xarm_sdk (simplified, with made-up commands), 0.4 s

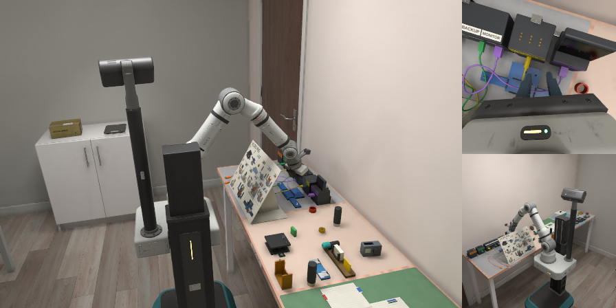R 107 -594 88, 15 -38 -91, -93 -38 1, 30. Base. Camera -1306 59 900, 90 -19 -39, -22 -98 -3
arm.set_servo_cartesian([106.6, -593.9, 87.8, 179.6, -24.0, -67.5])
arm.set_gripper_position(233)
base.move(0.0, 0.0, 0.0)

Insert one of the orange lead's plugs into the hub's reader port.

arm.set_servo_cartesian([157.7, -582.5, 95.5, 179.8, -24.4, -49.6])
